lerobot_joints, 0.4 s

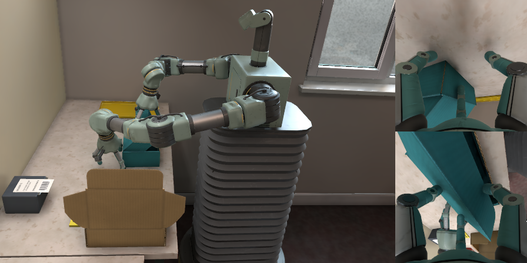R joints 80 27 -77 114 -148 124 98, 467 -84 927, 16 1 -99, -53 85 -8, 84, tips 0 -48 147, 46 26 147, -43 23 146. L joints 78 14 -91 58 -103 85 23, 585 19 816, -12 -35 -93, 98 10 -16, 99, tips 0 57 147, 50 -29 147, -50 -29 147. Torso joints 339. Base. Camera 441 1312 1627, -14 -88 -46, -99 11 8
{"right_j1.pos": 80.0, "right_j2.pos": 26.9, "right_j3.pos": -77.1, "right_j4.pos": 114.2, "right_j5.pos": -147.7, "right_j6.pos": 124.4, "right_j7.pos": 98.4, "right_grip.pos": 59, "right_thumb_x.pos": 0.0, "right_thumb_y.pos": -48.0, "right_thumb_z.pos": 146.5, "right_index_x.pos": 45.9, "right_index_y.pos": 26.5, "right_index_z.pos": 147.1, "right_middle_x.pos": -42.8, "right_middle_y.pos": 23.3, "right_middle_z.pos": 146.2, "left_j1.pos": 78.0, "left_j2.pos": 13.6, "left_j3.pos": -91.0, "left_j4.pos": 57.8, "left_j5.pos": -102.5, "left_j6.pos": 85.3, "left_j7.pos": 22.6, "left_grip.pos": 70, "left_thumb_x.pos": 0.0, "left_thumb_y.pos": 57.5, "left_thumb_z.pos": 146.5, "left_index_x.pos": 50.2, "left_index_y.pos": -28.9, "left_index_z.pos": 146.8, "left_middle_x.pos": -50.1, "left_middle_y.pos": -28.5, "left_middle_z.pos": 146.6, "t1.pos": 339.4, "forward.pos": 0.0, "left.pos": 0.0, "turn_left.pos": 0.0}

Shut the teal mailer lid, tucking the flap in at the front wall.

{"right_j1.pos": 78.3, "right_j2.pos": 28.1, "right_j3.pos": -81.8, "right_j4.pos": 118.8, "right_j5.pos": -151.1, "right_j6.pos": 119.0, "right_j7.pos": 105.5, "right_grip.pos": 48, "right_thumb_x.pos": 0.0, "right_thumb_y.pos": -41.2, "right_thumb_z.pos": 146.5, "right_index_x.pos": 36.7, "right_index_y.pos": 21.0, "right_index_z.pos": 146.1, "right_middle_x.pos": -34.2, "right_middle_y.pos": 19.2, "right_middle_z.pos": 146.2, "left_j1.pos": 78.0, "left_j2.pos": 13.4, "left_j3.pos": -91.0, "left_j4.pos": 57.4, "left_j5.pos": -102.5, "left_j6.pos": 85.4, "left_j7.pos": 22.4, "left_grip.pos": 70, "left_thumb_x.pos": 0.0, "left_thumb_y.pos": 57.7, "left_thumb_z.pos": 146.5, "left_index_x.pos": 49.6, "left_index_y.pos": -28.7, "left_index_z.pos": 146.7, "left_middle_x.pos": -50.4, "left_middle_y.pos": -28.7, "left_middle_z.pos": 146.6, "t1.pos": 339.5, "forward.pos": 0.0, "left.pos": -0.1, "turn_left.pos": 0.0}
